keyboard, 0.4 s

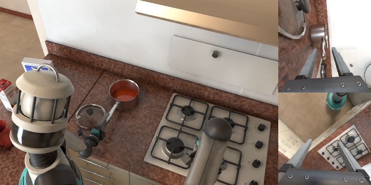R 203 821 397, 0 100 0, -39 0 92, 80. L -163 1230 903, 39 8 92, 4 -100 7, 45. Camera 1324, 1 75 66, 100 -1 0

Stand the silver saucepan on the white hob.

L> d19 f5 w46 i1
